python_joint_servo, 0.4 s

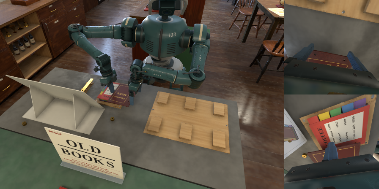R joints 104 69 -112 127 -87 72 -27, 358 -242 60, 2 15 -99, -99 12 0, 0. L joints 77 1 -81 92 77 -96 -8, 376 -93 61, 0 -5 -100, 99 -12 0, 110. Torso joints 343. Base. Camera 1170 125 820, -72 -16 -67, -23 97 1
right.servo_j([1.822, 1.203, -1.962, 2.217, -1.526, 1.251, -0.469])
right.gripper.move(0.000)
left.servo_j([1.347, 0.017, -1.422, 1.609, 1.352, -1.674, -0.131])
left.gripper.move(0.110)
torso.move(0.343)
base.move(0.000, 0.000, 0.000)

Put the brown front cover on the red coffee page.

right.servo_j([1.822, 1.474, -1.957, 2.275, -1.526, 1.320, -0.707])
left.servo_j([1.332, -0.187, -1.442, 1.506, 1.309, -1.652, 0.002])
